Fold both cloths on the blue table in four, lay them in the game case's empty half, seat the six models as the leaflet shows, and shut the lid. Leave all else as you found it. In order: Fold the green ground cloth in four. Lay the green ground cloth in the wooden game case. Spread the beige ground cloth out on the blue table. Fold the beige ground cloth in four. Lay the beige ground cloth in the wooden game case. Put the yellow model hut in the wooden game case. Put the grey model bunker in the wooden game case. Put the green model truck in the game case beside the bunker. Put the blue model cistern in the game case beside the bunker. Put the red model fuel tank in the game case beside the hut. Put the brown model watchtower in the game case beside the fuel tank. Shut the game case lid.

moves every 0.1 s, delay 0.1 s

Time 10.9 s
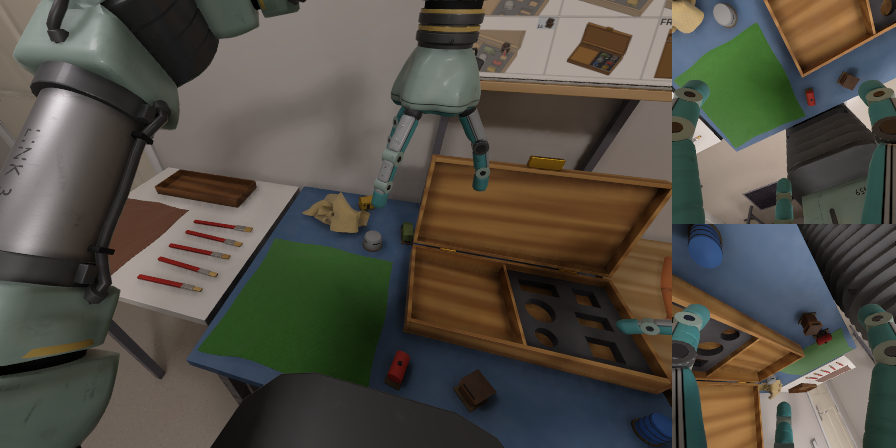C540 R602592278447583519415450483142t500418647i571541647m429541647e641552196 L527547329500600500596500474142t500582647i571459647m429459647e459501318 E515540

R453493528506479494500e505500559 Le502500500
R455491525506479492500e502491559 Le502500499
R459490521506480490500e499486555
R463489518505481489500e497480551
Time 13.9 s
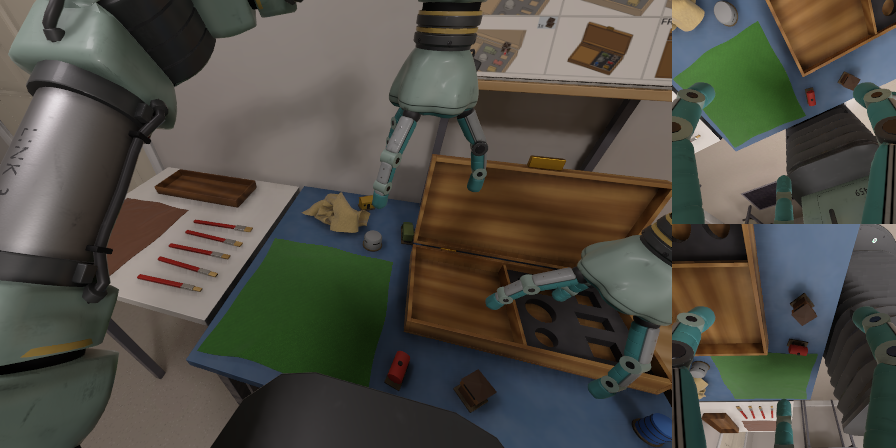C540 R571584295475597507429487431134t500425647i565537647m435537647e636532243 L526547330500600500597500475134t500575647i565463647m435463647e457501318 E515540

R455526528499500495500t500506500i491495500m509495500 L454538511501484500500t500494500i490506500m510506500
R449531533499500494500t500505500i490495500m509495500 L448543513501482500500t500495500i490506500m510506500
R445534535499500494500t500505500i490494500m510494500e454502571 L445547513501481500500t500495500i491505500m509505500
R444535535499500494500t500507500i490494500m510494500e449505569 L444548513500480500500t500493500i490506500m510505500
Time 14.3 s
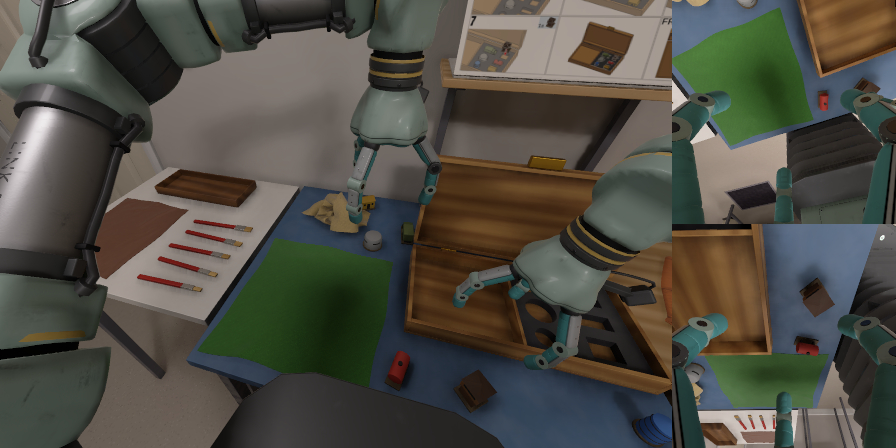C541 R559592303480598505429489431110t500435647i554531647m446531647e628531260 L514558333500600500600500490109t500565647i553469647m447469647e445508323 E515540

R443534535499500494500t500508500i490494500m510494500 L443549513500480501500t500492500i490506500m510506500
R444535535499500493500t500508500i490494500m510494500 L443548513500480501500t500492500i490506500m510506500
R444535535499500493500t500508500i490494500m510494500 L443548514501480501500t500492500i490506500m510506500
R444535535499500493500t500508500i490494500m510494500 L443548514501480500500t500492500i490506500m510506500
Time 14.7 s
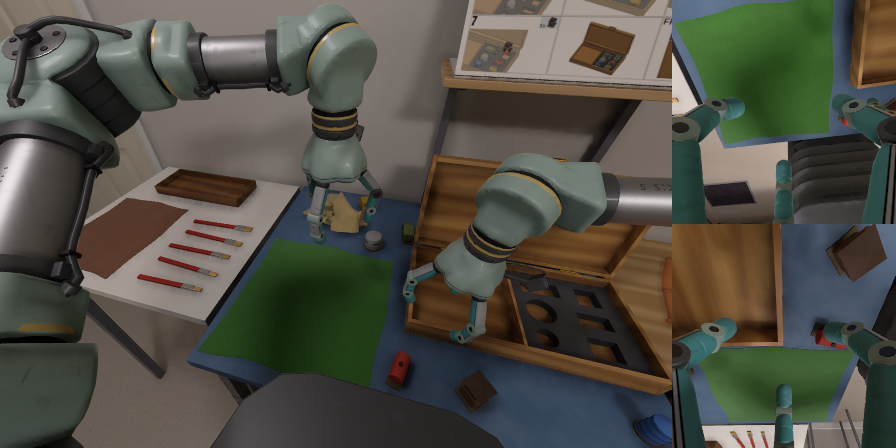C541 R540605316488599503428494431083t500445647i540523647m459523647e606534286 L494576338499600500599501515083t500556647i541477647m459477647e423521325 E515540

R447532533499500494500t500509500i490494500m511494500 L444549514501480500500t500491500i489506500m511506500
R452529529499500495500t500511500i495497500m505497500 L444549513501480501500t500490500i495503500m505503500
R463523522500500496500t500512500i495497500m505497500 L444548513501480501500t500488500i495503500m505503500
R474516516t500512500 L445548513500480501500t500488500
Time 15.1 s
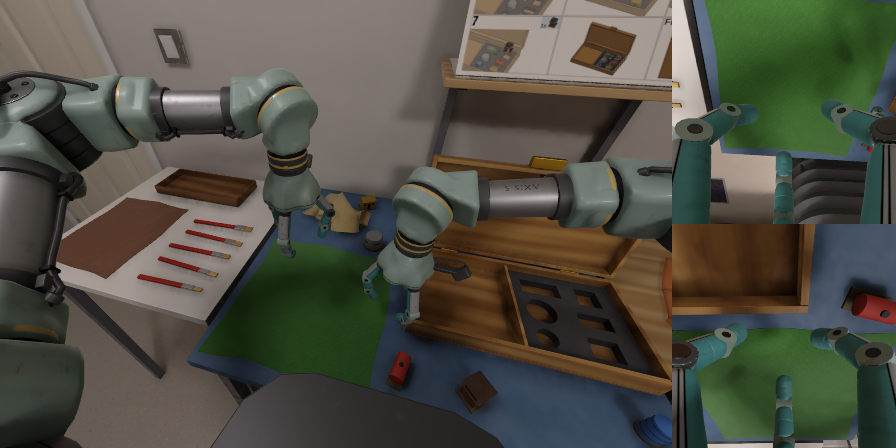C541 R526614326495600501428497431062t500454647i531518647m469518647e591539297 L479590343499600501594501534062t500546647i531482647m469482647e411530324 E515540

R486509508t500503499i493496498m507496498 L445548513500480501500t500496499i493504498m507504498
Rt500513496i481489493m519489493 L446548513501480501500t500487496i481511493m519511493
Rt500504499i496498499m504498499 L448545513501481501500t500496499i496502499m504502499
R500499499500500500500t500513497i489494496m511494496 L453541512501482501500t500498501i505497502m495497502
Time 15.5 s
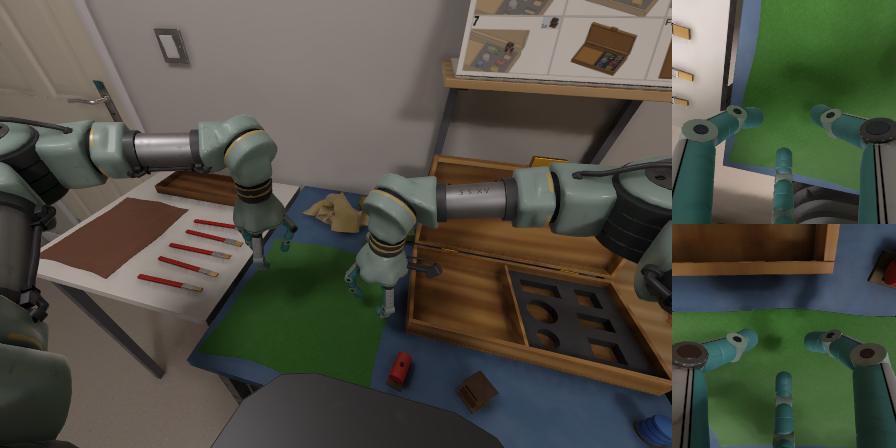C541 R519619330497600501428499431044t500465646i523513645m476513645e583541301 L461606347498600501584502554043t500535646i523487645m477486645e398540319 E515540

Rt500497502i511506503m489506503 L462532509501486501500i511494503m489494503
L473522506501490500500
L484512503
hold
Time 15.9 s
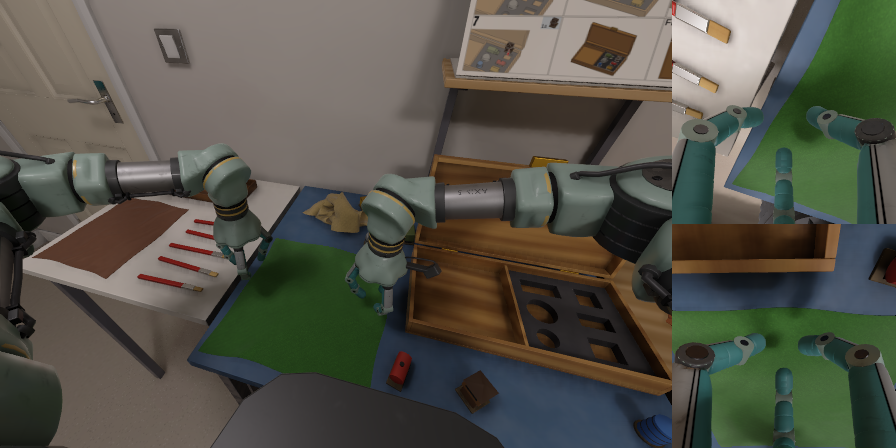C541 R519619330497600501428499431045t500468646i526515646m474515646e583542301 L447618351497600501573501568049t500533647i528484646m472484646e389548313 E515540

Ri502501501
hold
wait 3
R502499499 L501497498
hold
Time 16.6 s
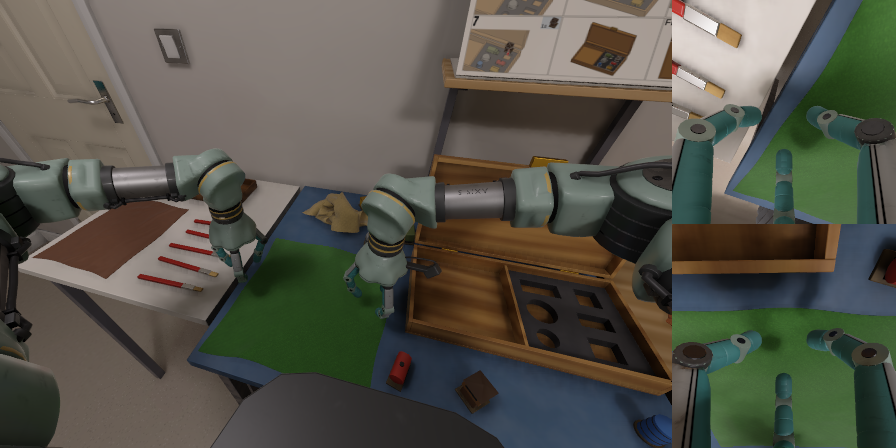C541 R519619330497600501428499431050t500467646i529516647m471516646e583542301 L446619352497600501573501569050t500533647i529484646m471484646e389548313 E515540

L502497498
hold
L501498498
hold
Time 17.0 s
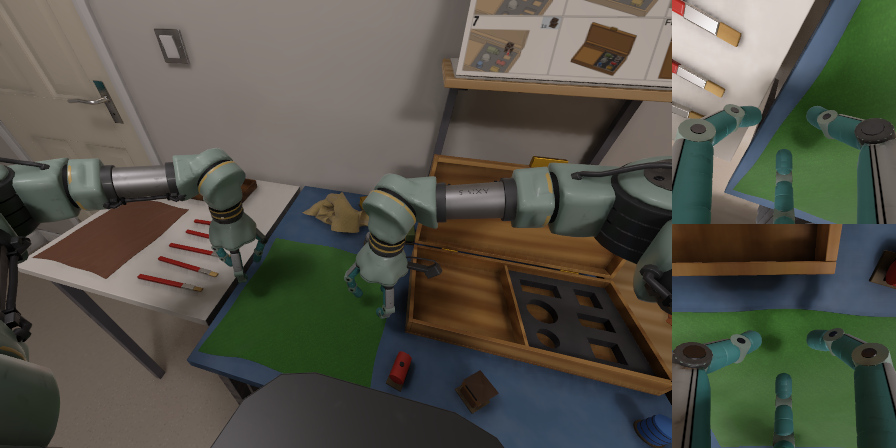C541 R520619330497600501428499431050t500467646i529516647m471516646e583542301 L446619351497600501573501569050t500533647i529484646m471484646e389548313 E515540

hold
R501501498 L501501499
R501505497 L501505499
R501511496 L501511498
R501515496 L501515498
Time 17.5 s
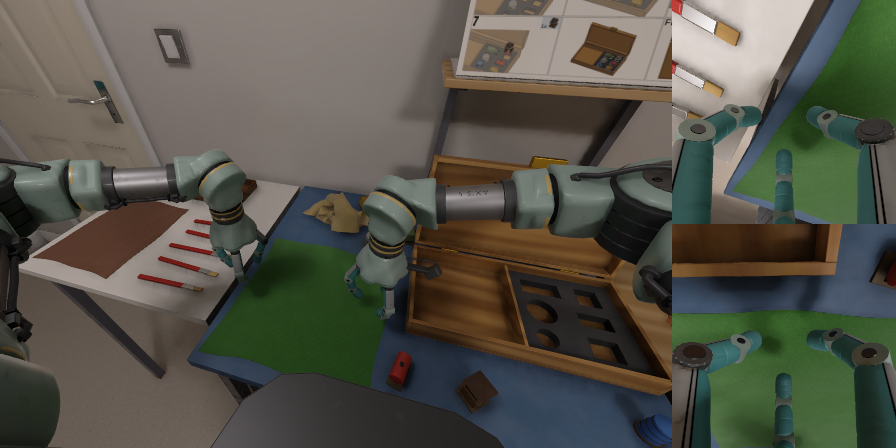C541 R520621330497600501428499431050t500467646i529516647m471516646e583543301 L446620351497600501573501569050t500533647i529484646m471484646e389549313 E515540

R501517497 L501517498
R501517497 L501517498
R501513498 L501514499
R501509498 L501509499
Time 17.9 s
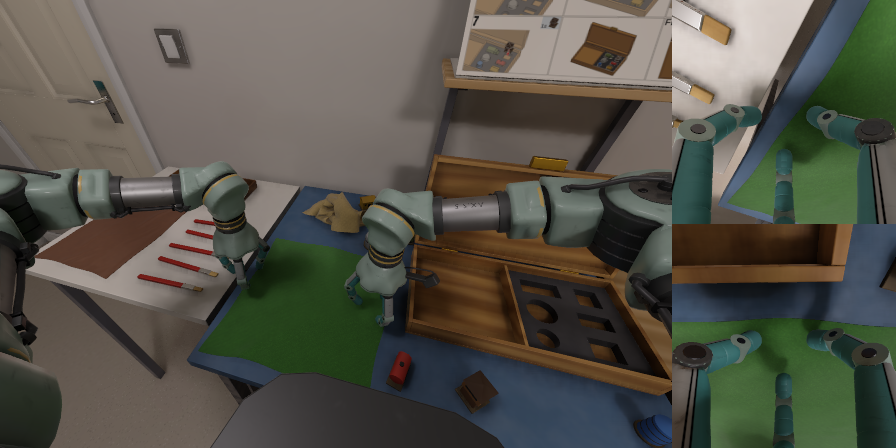C541 R520626329497600501428499431050t500467646i529516647m471516646e583546301 L446626351497600501573501569050t500533647i529484646m471484646e389552314 E515540

hold
R501502499 L501501499
hold
Rt500504500i496498500m503499501 Lt500495499i497502500m503502500
Rt500505500 Li496502500m504502500
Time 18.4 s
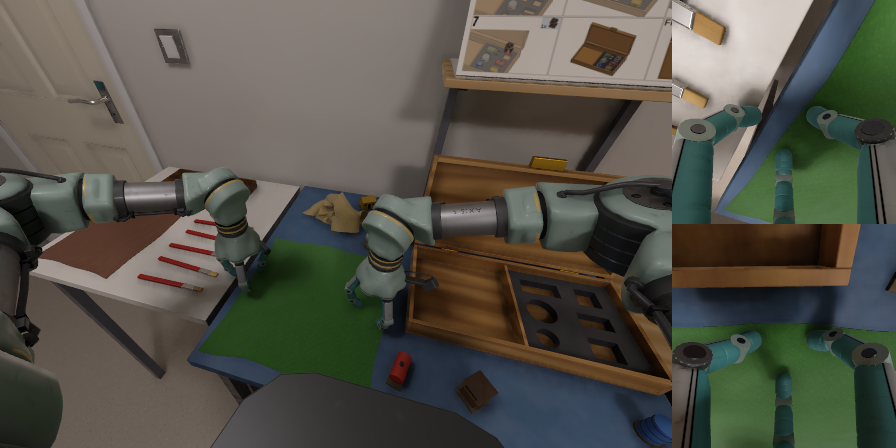C541 R520627329497600501428499431049t500468646i528516647m472516646e583547301 L446628351497600501573501569049t500532647i528484646m472484646e390553314 E515540

Ri496498500m504498500 Lt500495500
Rt500505500i496497500m505497500 Lt500496500i496502500m504502500
Rt500505500i496497500m505497500 Lt500496500i496502500
Ri496498500m504497500 Lt500495500i496502500m503502500
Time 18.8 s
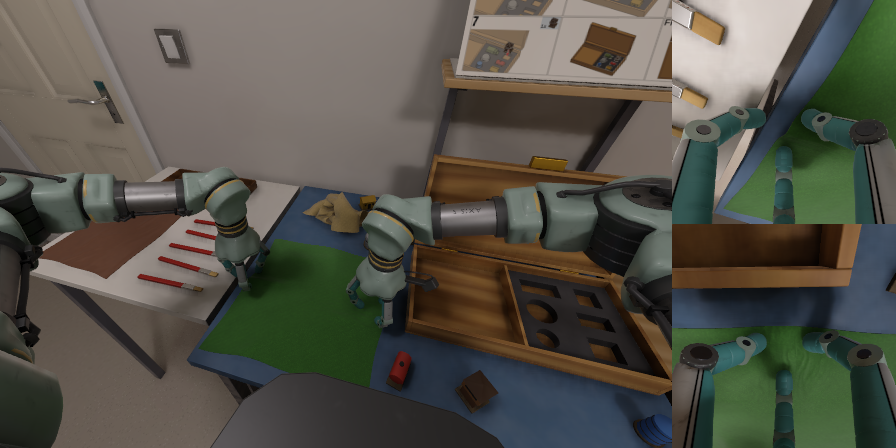C541 R520627329497600501428499431039t500473646i524514646m476514647e583547301 L446628351497600501573501569040t500527646i524486646m475486646e389553314 E515540

Rt500505500i496498500m505497500 Lt500496500i496502500m503502500
Rt500504500i496498500m505497500 Lt500496500i496502500m503502500
Rt500504500i496498500m505497500 Lt500495500i496502500m503502500
Rt500504500i496498500m505497500 Li496502500m503502500
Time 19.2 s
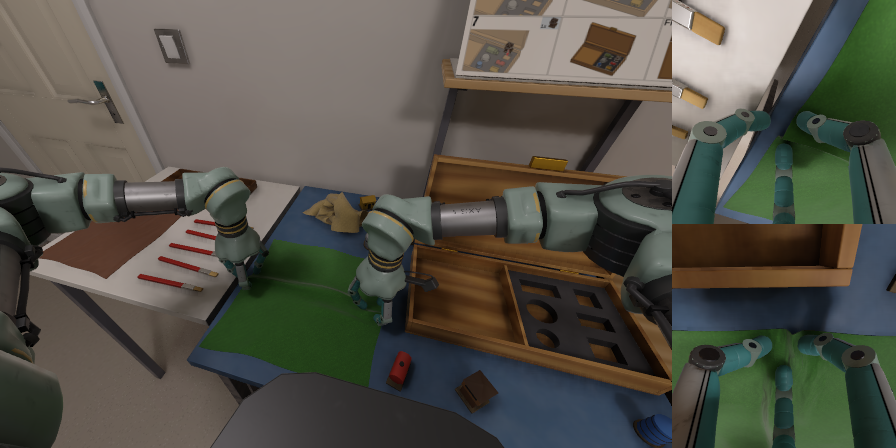C541 R520627329497600501428499431028t500479646i520512646m481511647e583547301 L446628351497600501573501569030t500522646i520489646m479488646e390553314 E515540

Rt500504500i496498500m505497499 Lt500496500i496502500m503502500
Rt500504500i497498500m505497499 Lt500495500i496502500m503502500
Rt500504500i497497500m505497500 Li496502500m503502500
Rt500504500i497497500m504498500 Lt500495500i496502500m503502500
